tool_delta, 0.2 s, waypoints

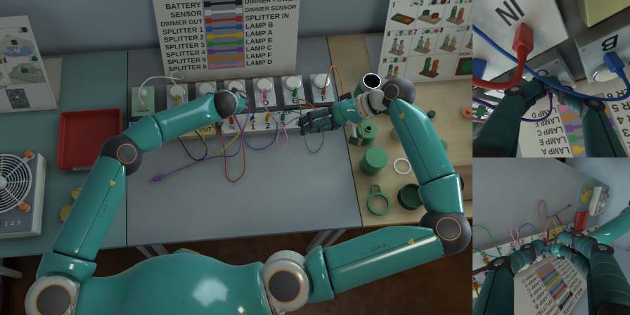R 182 1012 484, -71 71 -1, -69 -70 -19, 21, tips 0 -20 145, 12 18 146, -12 19 147. L -5 1220 685, 12 83 55, -89 -15 43, 0, tips 0 7 144, 12 2 143, -12 -13 148. Base. Camera 1270, 0 93 37, 100 0 0

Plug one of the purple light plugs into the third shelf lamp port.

R500500500500500500501t500501500i500499499m500500500 L500500499500500500502t500507500i500486503m500500498 B500500500
